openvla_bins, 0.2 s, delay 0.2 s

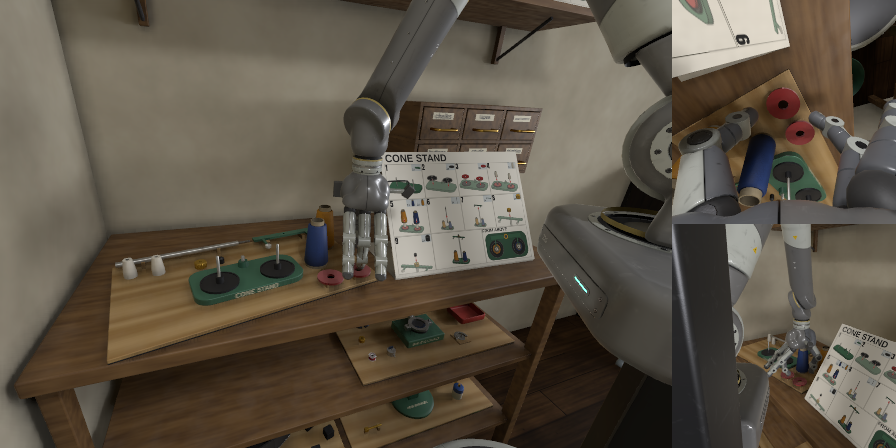R 53 56 707, -5 92 38, -1 38 -93, 69, tips 0 -47 176, 30 125 157, 0 45 178, -30 125 157. Base. Camera 1170, 5 -92 -38

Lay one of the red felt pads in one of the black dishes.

128 129 128 128 128 128 118 128 128 128 128 128 128 128 128 128 128 128 128 128 128 128
